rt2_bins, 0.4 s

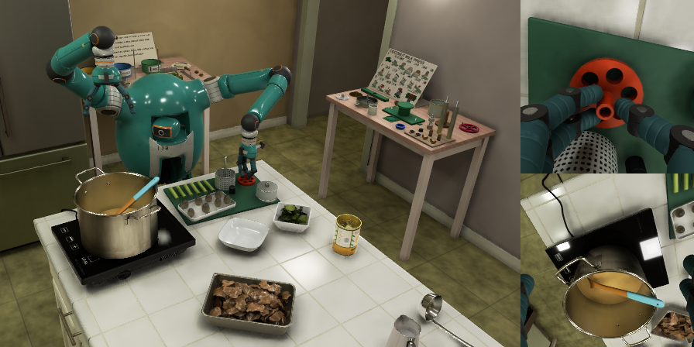R 442 -309 422, 11 -3 -99, 18 98 -1, 126, tips 0 -75 146, 12 74 147, -12 74 147. L 415 227 48, 0 -1 -100, 99 17 0, 10, tips 0 15 145, 12 -12 147, -12 -12 147. Base. Camera 2062 -615 1115, -76 42 -50, 45 89 6

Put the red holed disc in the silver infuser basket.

0 128 128 128 128 128 128 0 128 128 128 128 128 128 128 128 128 128 128 128 128 128 128 255 128 124 126 128 131 127 128 131 127 128 128 128
